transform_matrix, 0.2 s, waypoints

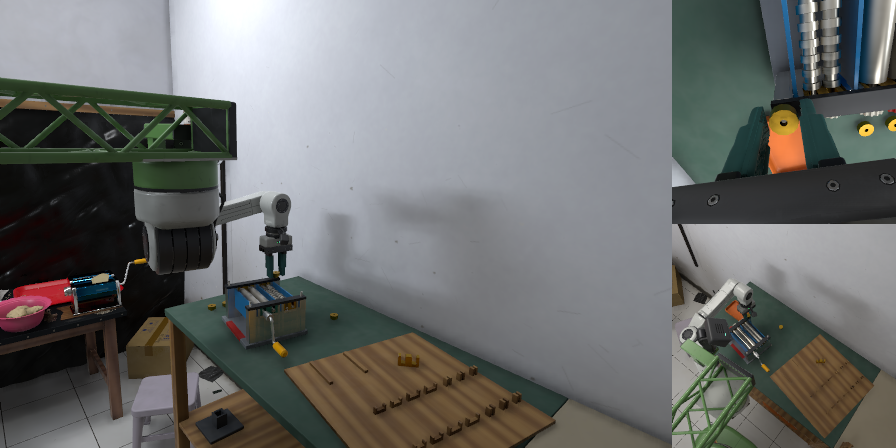R 780 286 136, 0 0 -100, -98 20 0, 31. Base. Camera -2 -701 569, 72 67 -21, 69 -73 4
matrix: -0.200 -0.980 0.003 0.780 -0.980 0.200 0.003 0.286 -0.004 -0.002 -1.000 0.136; gripper: 0.031
base: 0.000 0.000 0.000

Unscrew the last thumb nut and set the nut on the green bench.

matrix: -0.630 -0.777 0.006 0.780 -0.777 0.630 -0.007 0.287 0.002 -0.009 -1.000 0.135
